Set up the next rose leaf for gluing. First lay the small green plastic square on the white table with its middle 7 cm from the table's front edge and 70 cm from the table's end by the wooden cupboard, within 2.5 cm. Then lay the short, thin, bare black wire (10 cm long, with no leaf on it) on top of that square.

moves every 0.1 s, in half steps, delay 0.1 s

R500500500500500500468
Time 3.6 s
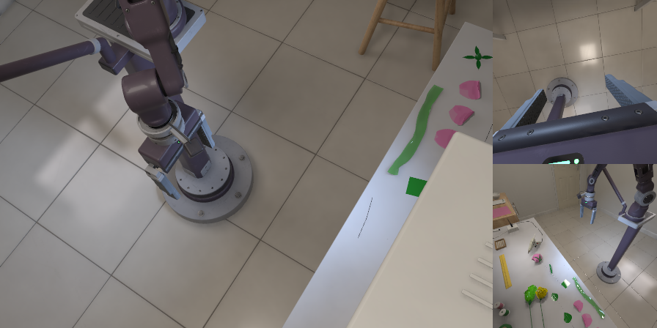C564 R444717353504600498449501414110e441600390

R518504501499500498500
R550512502498498497500
R578520506498496494500
R596524507495496491500
R607524508496496488500
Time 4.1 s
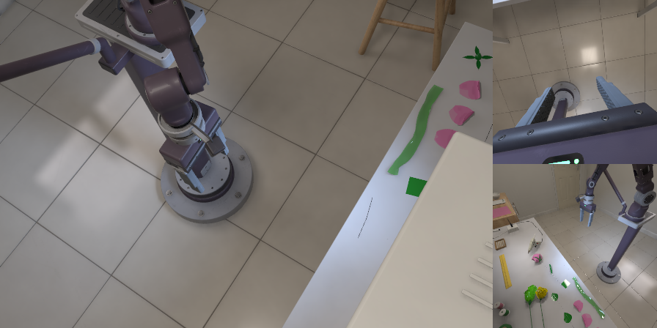C564 R455720353507600497450501413078e446601390

R610524506495494486500
R612526507493494485500
R613526509493494485500
R613524509492492483500
R612524507492492483500
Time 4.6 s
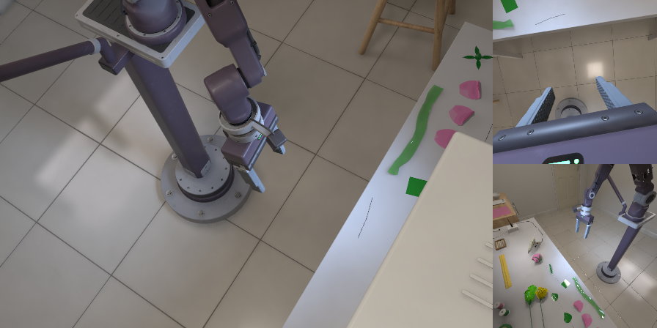C564 R483726355518598492454501411078e459607390

R612526507492492483500
R612526507494492482500
R612524507493494481500
R610524506491494482500
R612524507492492483500
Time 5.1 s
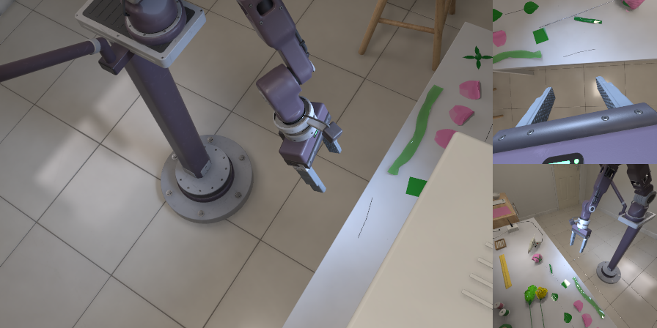C564 R512733356532594488460501408078e471616389

R610526506493492485500
R611530503493494485500
R608534500495496486500
R603542496494496489500
R592548492495496491500
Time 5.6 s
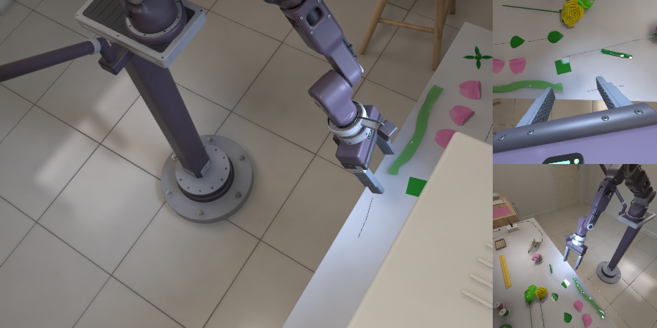C564 R540741357542589485466501406078e485629392

R576552487
R555548483
R533534487
R514516492
hold
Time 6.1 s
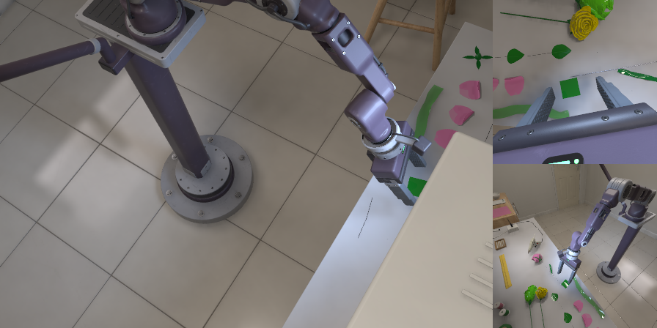C564 R555752354545588485467500406078e494647393

hold
hold
hold
R512514506499500498478
R521532511
R525546516
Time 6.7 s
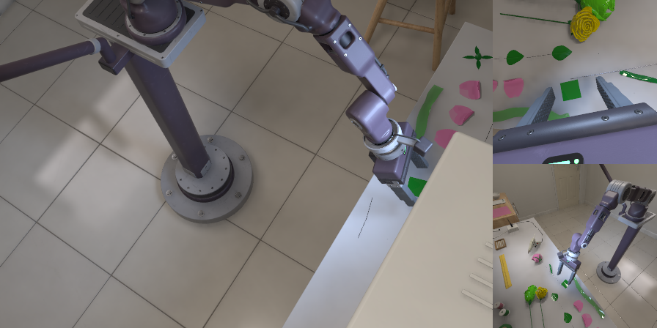C564 R556754355546587484467500406078e495649393

R521548514
R515542509
R505532504
R500518500500500500500
R500512500
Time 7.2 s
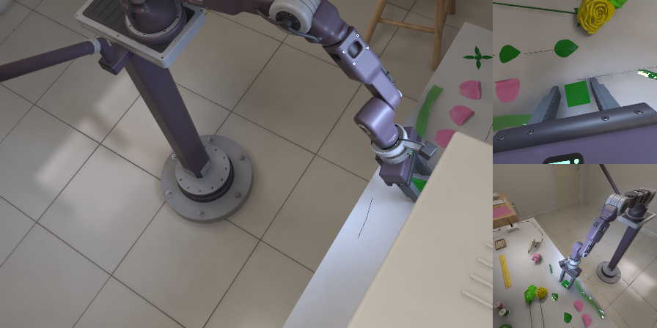C564 R560763357546587484467500406056e498659396

hold
hold
R500512500500500500469
hold
hold
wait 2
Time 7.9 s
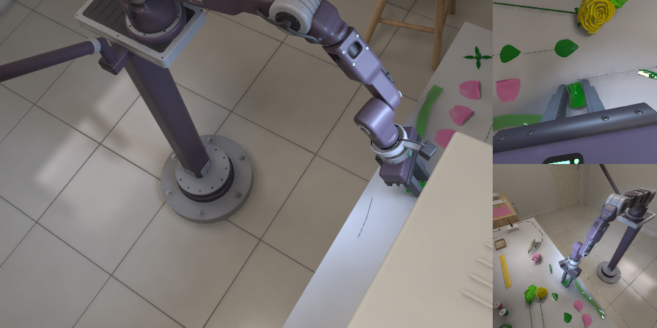C564 R560763357546587484467501406025e498659395

hold
R501506502
R501494502
R500478500
R498462494
R491456489
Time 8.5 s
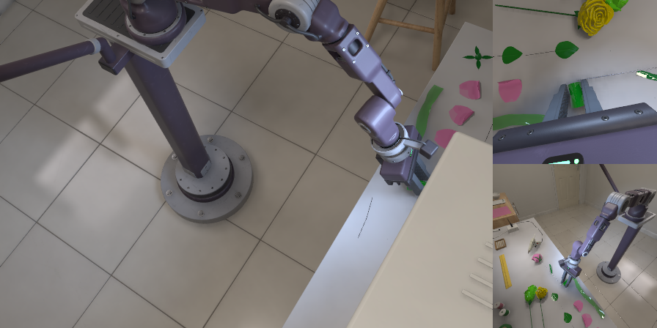C564 R560760357546587484467500406025e498658396

R488460484
R489472486
R495486494
hold
hold
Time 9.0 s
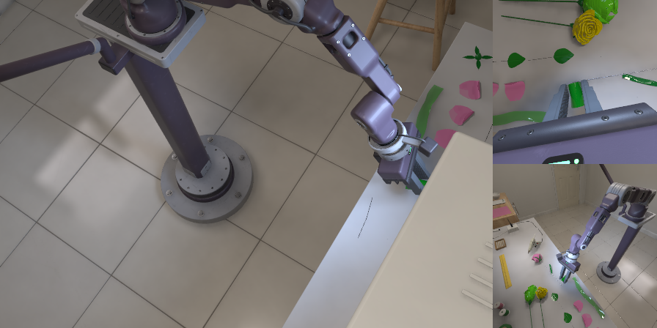C564 R558753354546587484467500406025e496651394

hold
R480496475500510500500
R460492448500520500500
R447490432500530500500
R447492432500536500500
R445494432498540501500e507502509
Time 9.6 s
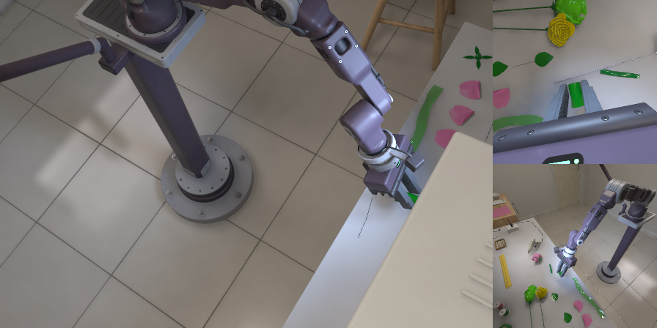C564 R550752344543587478453501412025e494649392

R449496434498542501500e512510516
R452498438498540501500e516520518
R452502441500540500500e516528518
R451502440500540500500e517534515
R448504436498540501500e514542512
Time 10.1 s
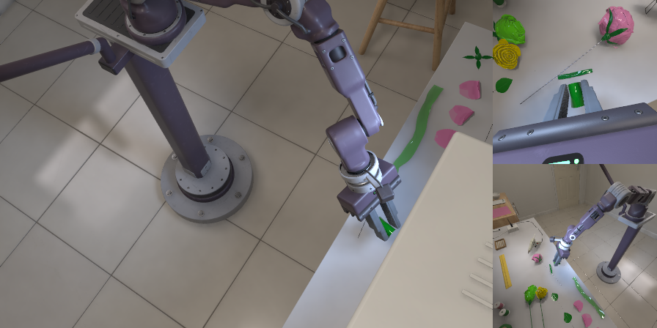C564 R536751328533587464425501434025e496652394

R443506430498540501500e510550503
R442514428498536501500e504560492
R449532438498526501500e495566481
R463548455498514501500e492564476
R479550476e492554483
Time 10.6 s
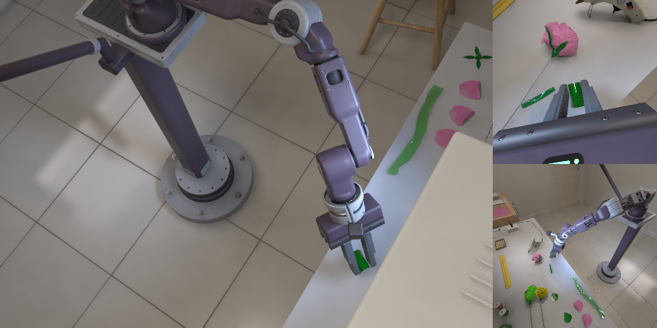C564 R523756311520588456409500459025e497665393

R491540489e495542494
R499524498e499524498
Re500508500
hold
hold
